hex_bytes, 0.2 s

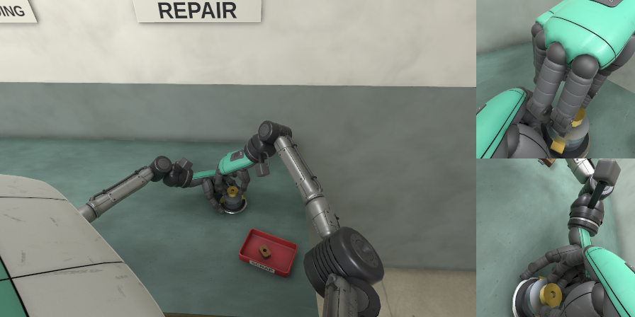R -28 623 576, 0 100 0, -99 0 16, 27, tips 15 26 124, 24 69 125, 6 67 125, -10 40 66, -21 39 59. L -40 674 579, 57 71 -42, -59 0 -80, 46, tips 16 -8 125, 15 -94 126, 6 -45 63, -10 -43 56, -22 -41 51. Base. Camera 687, -1 66 75, 100 2 0

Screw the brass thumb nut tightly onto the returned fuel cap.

80480680280C801542C5B7FD7F18028008008007FF820803800800800800800800800800800800800800AD5800800800800800800800800800800800800800800800800800800
